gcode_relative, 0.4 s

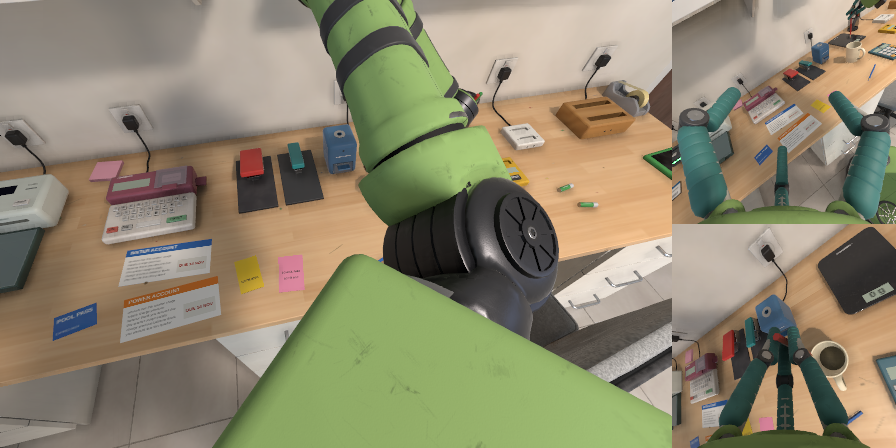R 295 -625 989, 60 -53 -60, -69 -72 -6, 11. L 438 99 1129, 31 -92 -25, -93 -35 14, 102. Camera 88 -61 1417, 31 -49 -81, -85 -53 0

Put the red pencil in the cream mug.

T1 G91 G1 X-17.0 Y4.6 Z-11.1 A0.1 B-0.1 C-0.4 S0.0
